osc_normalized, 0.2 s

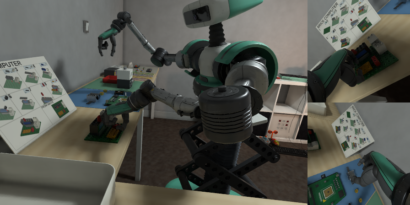R 561 -305 286, -1 0 -100, 91 42 -1, 25, tips 15 19 124, 15 74 125, 6 44 74, -10 40 66, -21 39 60. L 508 87 36, 20 -4 -98, -94 26 -21, 11, tips 18 -29 106, 17 -65 108, 6 -44 73, -10 -39 63, -22 -39 57. Base. Camera 464 778 379, -15 -94 -31, -99 14 6

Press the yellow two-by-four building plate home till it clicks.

[0.000, 0.000, 0.000, 0.000, 0.000, 0.000, 0.50, 0.000, 0.000, 0.000, 0.000, 0.000, 0.000, 0.000, 0.000, 0.000, 0.000, 0.000, 0.000, 0.000, 0.000, 0.000, -0.003, 0.005, 0.195, 0.039, 0.135, -0.004, 0.78, 0.000, 0.000, 0.000, 0.000, 0.000, 0.000, 0.000, 0.000, 0.000, 0.000, 0.000, 0.000, -0.001, 0.001, 0.006, 0.000, 0.000, 0.000]
